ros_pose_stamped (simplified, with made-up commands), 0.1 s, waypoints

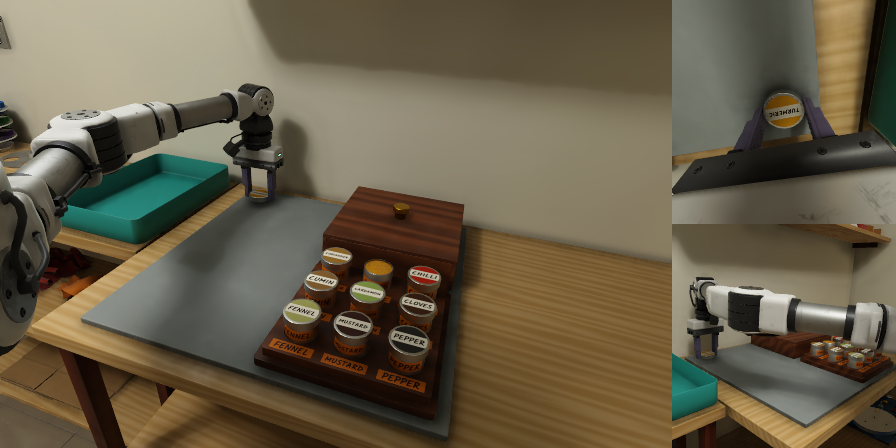R 900 85 891, 0 -1 -100, -1 100 -1, 52. Base. Camera 104 -367 1302, 84 26 -48, 32 -94 5
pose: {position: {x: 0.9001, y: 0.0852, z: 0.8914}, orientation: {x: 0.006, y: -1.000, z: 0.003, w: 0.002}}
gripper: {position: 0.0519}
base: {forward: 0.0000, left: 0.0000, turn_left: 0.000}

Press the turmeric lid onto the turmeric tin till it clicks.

pose: {position: {x: 0.8757, y: 0.0524, z: 0.9347}, orientation: {x: 0.006, y: -1.000, z: 0.004, w: 0.001}}
gripper: {position: 0.0349}
base: {forward: -0.0001, left: -0.0002, turn_left: 0.000}
